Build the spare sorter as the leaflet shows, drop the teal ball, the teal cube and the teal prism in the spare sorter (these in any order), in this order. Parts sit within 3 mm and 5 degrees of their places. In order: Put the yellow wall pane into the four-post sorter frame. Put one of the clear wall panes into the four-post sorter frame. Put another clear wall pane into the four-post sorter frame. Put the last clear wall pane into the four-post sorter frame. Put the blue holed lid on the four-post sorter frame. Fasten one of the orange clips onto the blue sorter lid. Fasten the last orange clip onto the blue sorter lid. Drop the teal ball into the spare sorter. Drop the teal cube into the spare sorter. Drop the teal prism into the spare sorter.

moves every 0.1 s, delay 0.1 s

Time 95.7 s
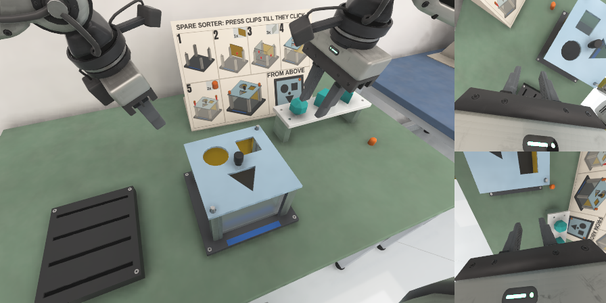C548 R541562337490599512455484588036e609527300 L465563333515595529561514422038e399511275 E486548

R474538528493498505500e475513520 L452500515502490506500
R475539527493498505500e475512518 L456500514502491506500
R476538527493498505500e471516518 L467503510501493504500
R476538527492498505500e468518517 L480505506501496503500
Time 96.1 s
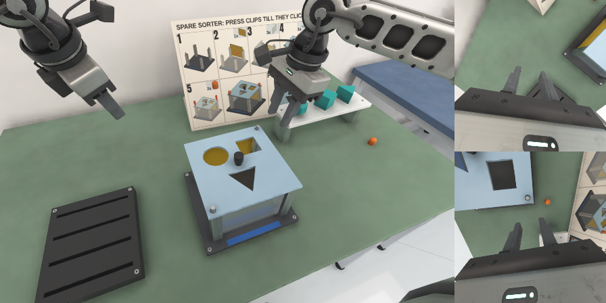C548 R529579349482598499453492588036e598534309 L444563339502594533571522433038e393511269 E486548

R477538525493498505500 L491504503501498502500
R480537522494499504500
R487530515497499503500
R493522507499499502500
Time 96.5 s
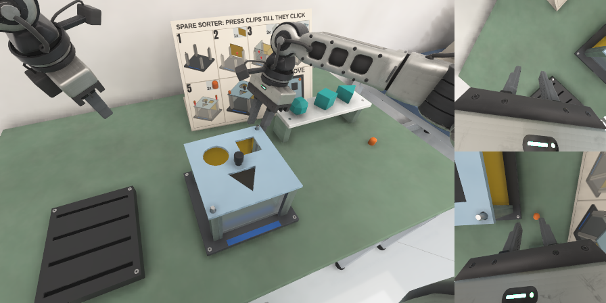C548 R519597361476596486451500587036e581543316 L438564341498594534573525437038e392511268 E486548

R497511503
R499504501
hold
hold
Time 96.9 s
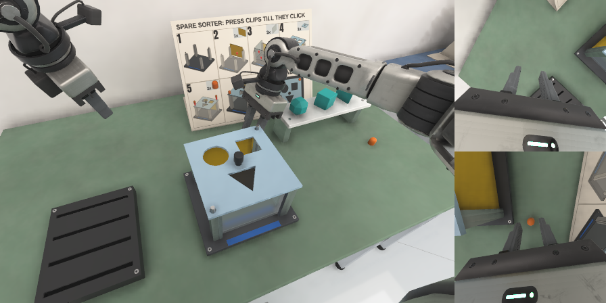C548 R518602362475596486450500587036e580544316 L438564341498594534573525437038e392511268 E486548

hold
R499509500
R499518500500501500500
R499521499
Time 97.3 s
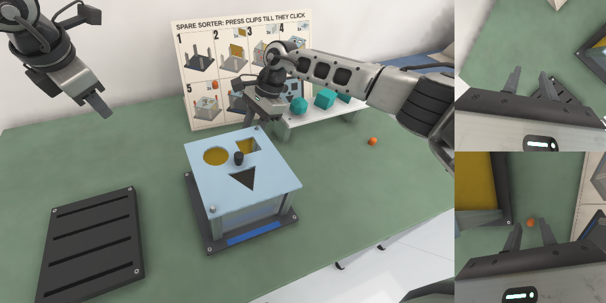C548 R517604362475596486450500587036e579545316 L438564341498594534573525437038e392511268 E486548

R500519500
R500511500
hold
R500500500
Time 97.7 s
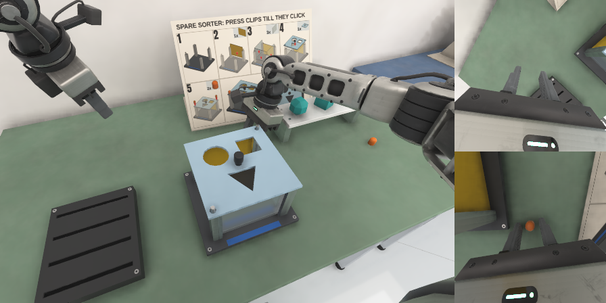C548 R517611362475596486451500587036e578548316 L438564341498594534573525437038e392511268 E486548

hold
R500500500500500500465
hold
hold
hold
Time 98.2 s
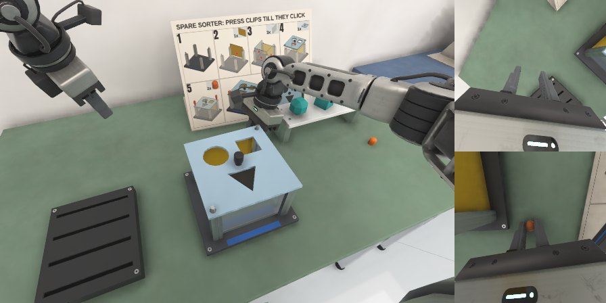C548 R517611362475596486451500587017e578548316 L438564341498594534573525437038e392511268 E486548

R500498500
R500492500
R500484501
R500478500
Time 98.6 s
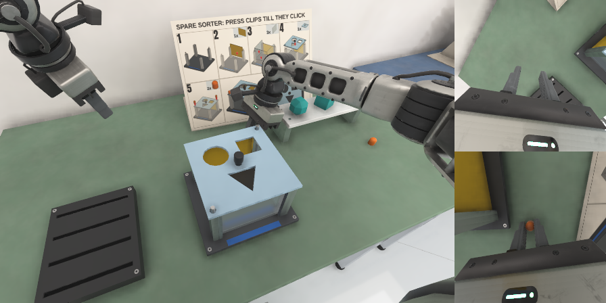C548 R517608362475596486451500587017e579548316 L438564341498594534573525437038e392511268 E486548

R500477500
R500485500
hold
hold
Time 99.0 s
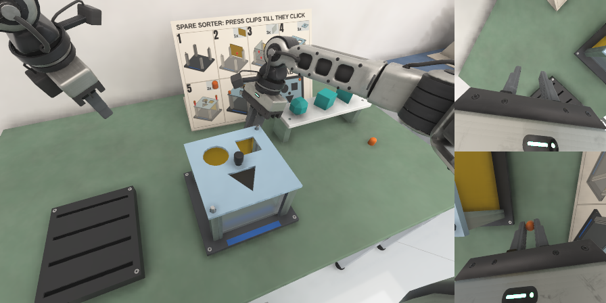C548 R517601362475596486451500587017e580544316 L438564341498594534573525437038e392511268 E486548

hold
hold
R498490497500501500500
R496479493500503500500
R495467489500506500500
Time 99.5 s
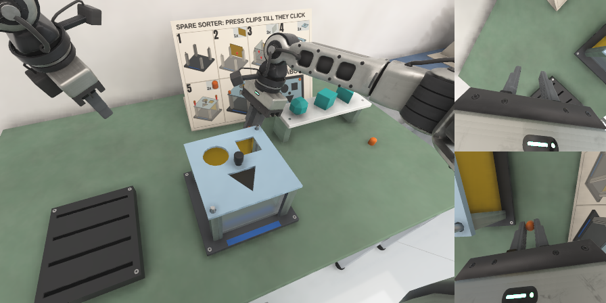C548 R517596360474596487453500588017e581542316 L438564341498594534573525437038e392511268 E486548

R493459485499508500500
R491456481499509500500
R490457477499510500500
R489462472499513500500
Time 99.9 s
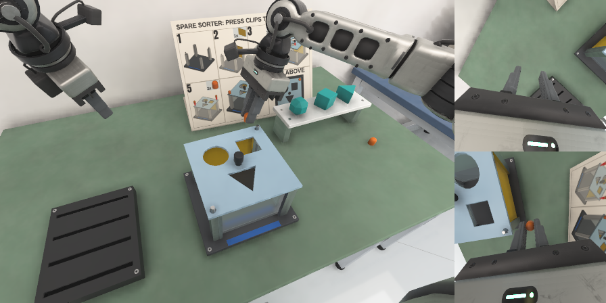C548 R513578352473596490465500594017e586536316 L438564341498594534573525437038e392511268 E486548

R488470466499514500500
R487481460500516500500
R486490455500517500500
R486496453499517500500
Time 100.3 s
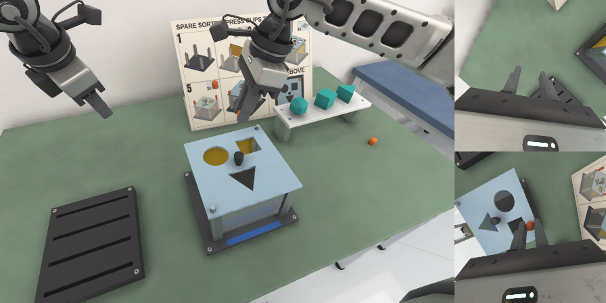C548 R507568335472596497489499599017e590532314 L438564341498594534573525437038e392511268 E486548

R486499453499518500500
R486500453499518500500e495494503
R487501453499518500500
R487503453499518500500
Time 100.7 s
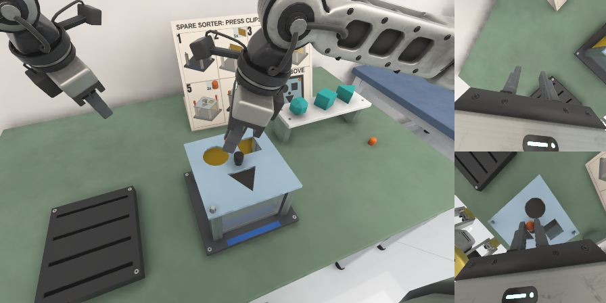C548 R501568314472596505516500599017e587530315 L438564341498594534573525437038e392511268 E486548

R487504454499517500500
R489504459499515500500
R491506467499513500500
R494509480500508500500
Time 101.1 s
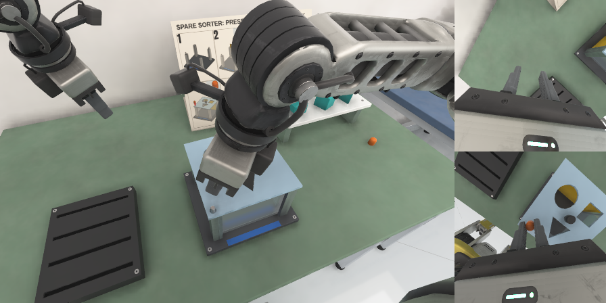C548 R497570298473596510536500593017e579530319 L438564341498594534573525437038e392511268 E486548

R497512491500504500500
R499509496
R500503499
hold
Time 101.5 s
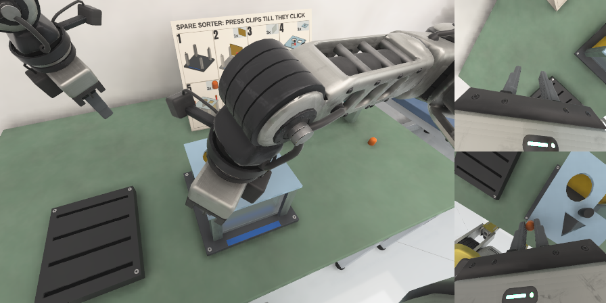C548 R496574293474596512542500591017e573531320 L438564341498594534573525437038e392511268 E486548

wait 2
R500503501
R500506501
R500507501
R500507500
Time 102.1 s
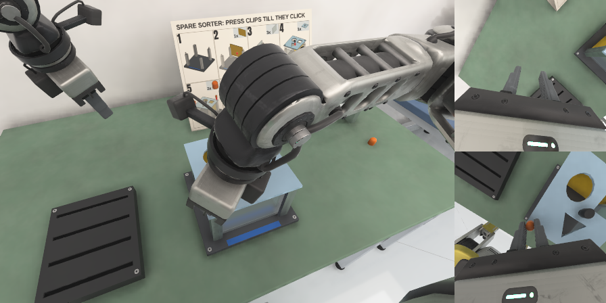C548 R496575294474596512542500591017e574533320 L438564341498594534573525437038e392511268 E486548

R500507500
R500507500
R500507500
R499506500
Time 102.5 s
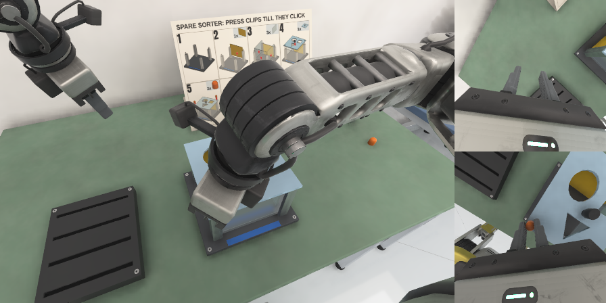C548 R496578294474596512542500591017e574534320 L438564341498594534573525437038e392511268 E486548

hold
R499503500
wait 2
R499501500
R499499500
hold
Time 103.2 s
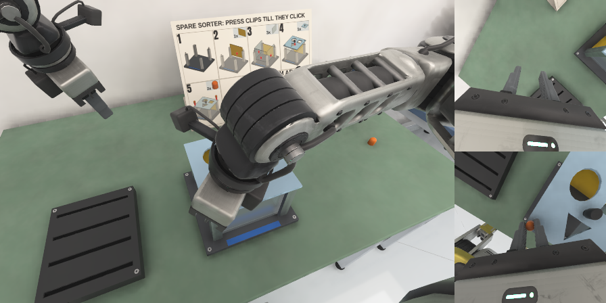C548 R496579294474596512542500591017e574535320 L438564341498594534573525437038e392512268 E486548

hold
R499498500500500501515
hold
R500499500
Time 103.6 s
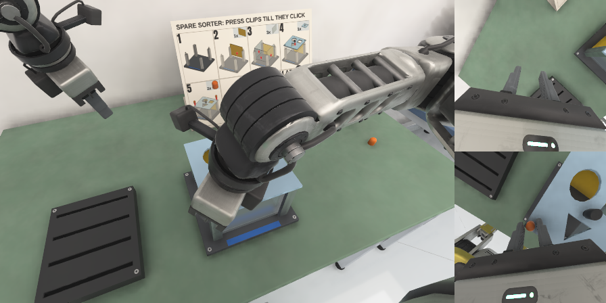C548 R495579294473596512542500591032e574535320 L438564341498594534573525437038e392511268 E486548

hold
hold
hold
R500490500500500500504
R501481501
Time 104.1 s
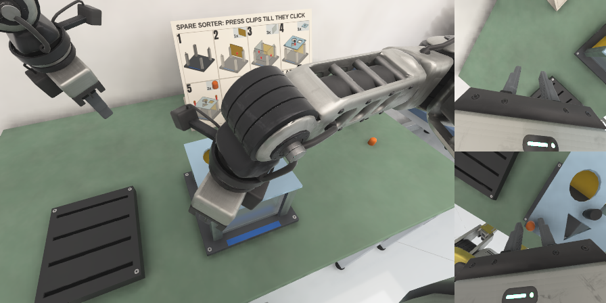C548 R496577294473596512542500591032e574534320 L438564341498594534573525437038e392511268 E486548

R506482506500502500500
R513488513500506500500
R524493522500510500500
R533497528501512500500e542495482
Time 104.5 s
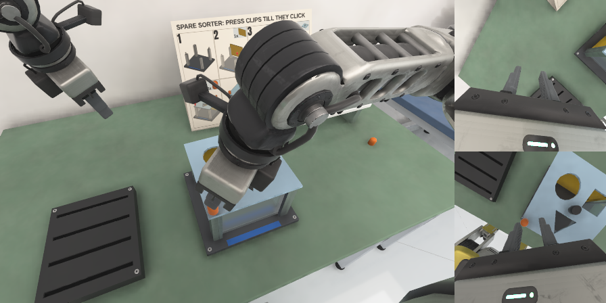C548 R502571300474596514549500587036e582530317 L438564341498594534573525437038e392511268 E486548

R539501531501514500500
R542504532501516500500
R544505532500516500500
R544506530500516500500
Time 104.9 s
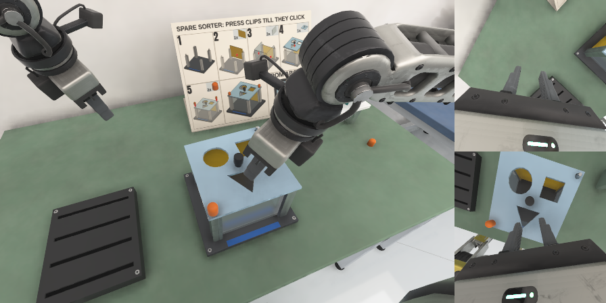C548 R517573312477595520566500575036e598531309 L438565341498594534573525437038e392512268 E486548

R545508528501516500500
R545510527501516500500
R545511527501516500500
R545511527501516500500
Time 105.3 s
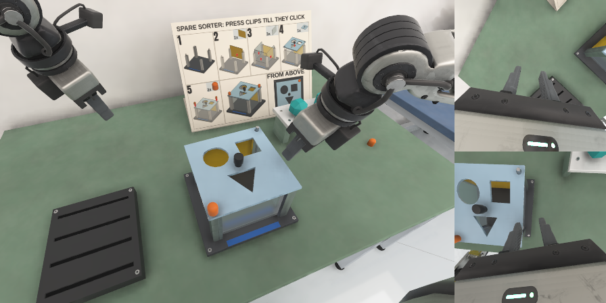C548 R540577326483595526584500554036e617531289 L438565341498594534573525437038e392512268 E486548

R546512526501516500500
R546513525501516500500
R545513526501516499500
R545514526501516499500
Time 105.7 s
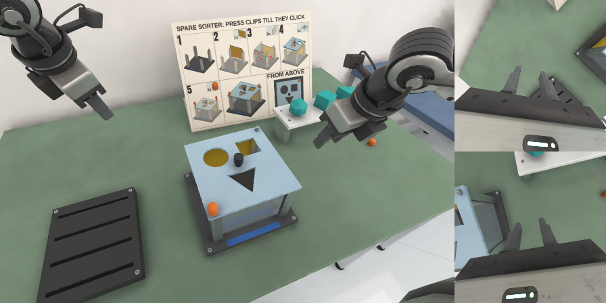C548 R560583338490595531595499532036e624530278 L438565341498594534573525437038e392512268 E486548

R545515525501516500500
R545515524501516500500
R545515524501516500500
R545515525501516500500
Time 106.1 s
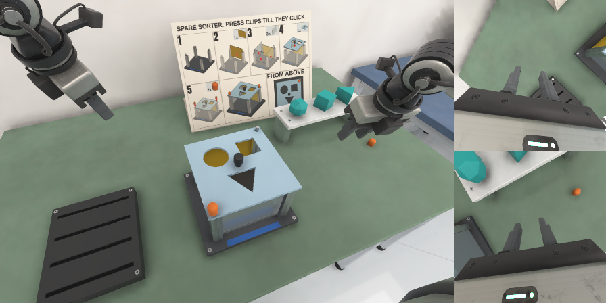C548 R580590349498594533600499508036e625529274 L438565341498594534573525437038e392512268 E486548

R545515525501516500500
R544516524501515500500
R542516523501515500500
R538517520501514500500
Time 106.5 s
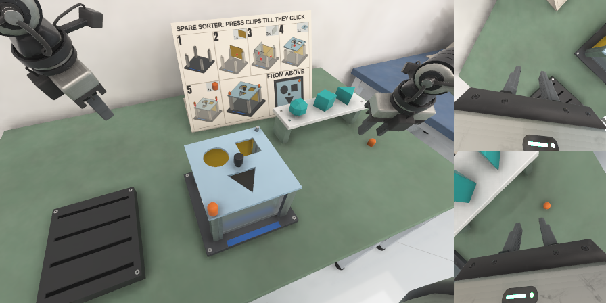C548 R598596358505594533599500487036e625530275 L438565341498594534573525437038e392512268 E486548

R527516515501510500500
R516514509500505500500
R506508504500502500500
R501502501
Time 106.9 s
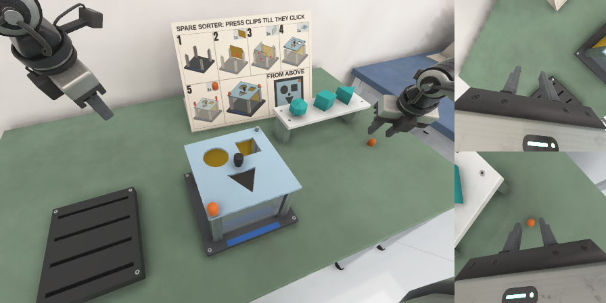C548 R609602364508594533597500474036e623533278 L438565341498594534573525437038e392512268 E486548

hold
hold
hold
R498510500
R497519499
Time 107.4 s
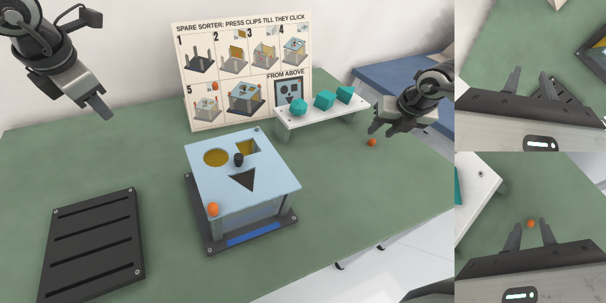C548 R609603364509594533597500474036e623533278 L438565341498594534573525437038e392512268 E486548

R498522499500500499500
R500518500
R500511500
hold
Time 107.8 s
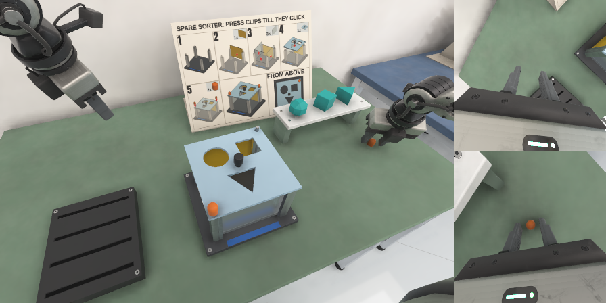C548 R608612364509594533597499474036e622535280 L438565341498594534573525437038e392512268 E486548

R500500500
hold
R500500500500500500464
hold
hold
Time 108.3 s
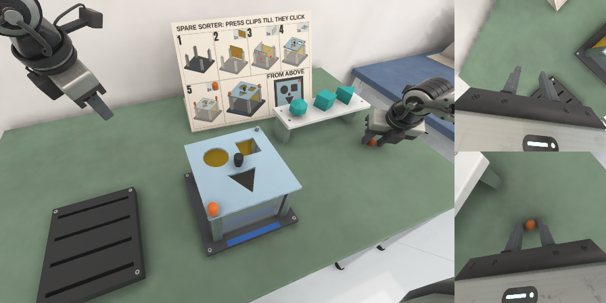C548 R608612364509594533597499474017e622535280 L438565341498594534573525437038e392512268 E486548

hold
R500498500
R500491500
R500484500
R500479500
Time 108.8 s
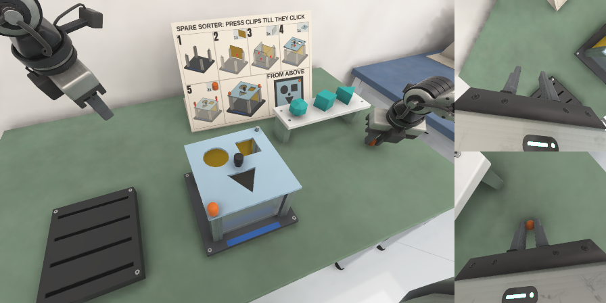C548 R608610364509594533597499474017e622535280 L438565341498594534573525437038e392512268 E486548

R500477500
R500485500
hold
hold
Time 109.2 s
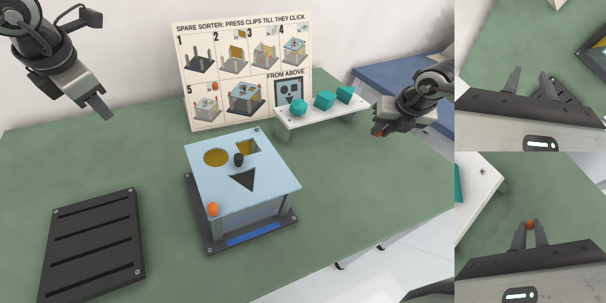C548 R608602363509594533597499474017e623533278 L438565341498594534573525437038e392512268 E486548

hold
hold
R490496498500498500500
R478492496500496500500
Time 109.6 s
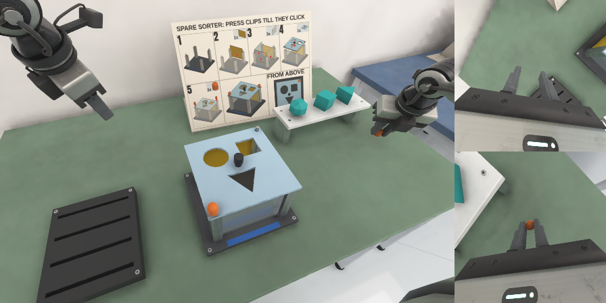C548 R607602363509594533597499474017e623533278 L438565341498594534573525437038e392512268 E486548

R467488493500494500500
R458486491500492501500
R453484490500490501500
R451483490500490500500
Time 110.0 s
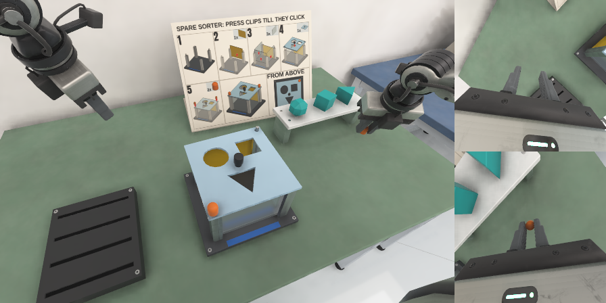C548 R592596360505594534599500485017e623532279 L438565341498594534573525437038e392512268 E486548

R451483490500490500500
R451483490500490500500
R451483489499491500500
R451483490499491501500e487502521
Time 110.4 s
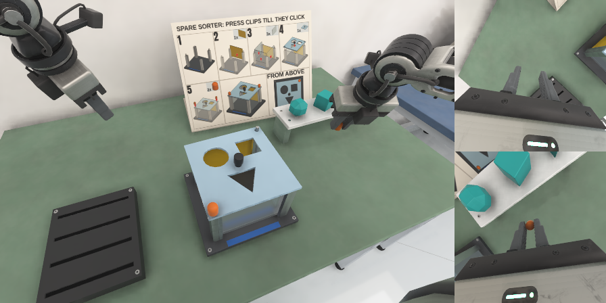C548 R570588355500594535600499500017e620534284 L438565341498594534573525437038e392512268 E486548

R451483490500490501500e484501523
R451483489500490500500e483502524
R451484489500490500500e479503526
R451484490500490500500e476502527
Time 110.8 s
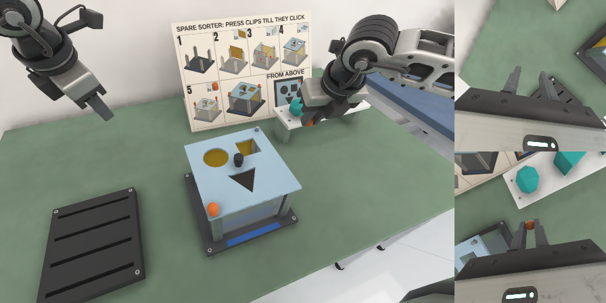C548 R548581351495594534599500515017e614535294 L438565341498594534573525437038e392512268 E486548

R451484490500490500500e472500528 L500500500
R452485490500491500500e470500527
R459488491499492501500e472500522
R467492493499493501500e479498516
